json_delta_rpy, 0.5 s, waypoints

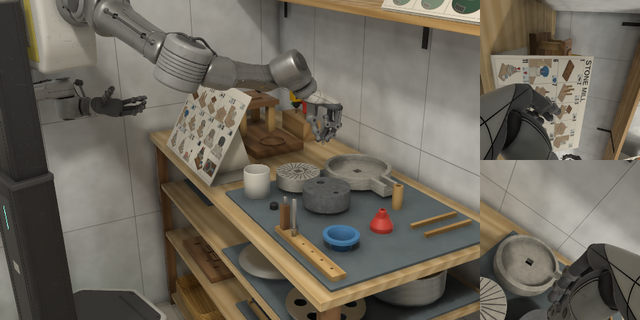R 510 -610 999, 0 0 -100, 95 -32 0, 3, tips 17 40 134, 26 59 136, 7 59 135, -11 45 66. L 295 62 1035, 20 -85 49, -84 11 53, 104, tips 9 10 133, 25 -112 135, 6 -113 135, -11 -113 131. Base. Camera -582 -1577 1520, 59 72 -37, 76 -65 -3

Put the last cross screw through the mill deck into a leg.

{"right": {"position": {"x": 98.9, "y": 173.2, "z": 3.6}, "rotation": {"roll": 0.2, "pitch": 0.1, "yaw": 15.7}, "grip": 0.00, "thumb": {"thumb_x": -2.0, "thumb_y": 3.1, "thumb_z": -1.1}, "index": {"index_x": -0.5, "index_y": -1.7, "index_z": -0.6}, "middle": {"middle_x": -0.3, "middle_y": -1.5, "middle_z": -0.1}, "ring": {"ring_x": 0.0, "ring_y": 0.0, "ring_z": -0.1}}, "left": {"position": {"x": 0.1, "y": 0.0, "z": 0.0}, "rotation": {"roll": -0.1, "pitch": 0.0, "yaw": 0.0}, "thumb": {"thumb_x": 0.0, "thumb_y": -0.1, "thumb_z": 0.0}, "index": {"index_x": 0.1, "index_y": 0.0, "index_z": 0.0}, "middle": {"middle_x": 0.0, "middle_y": 0.1, "middle_z": 0.0}}}
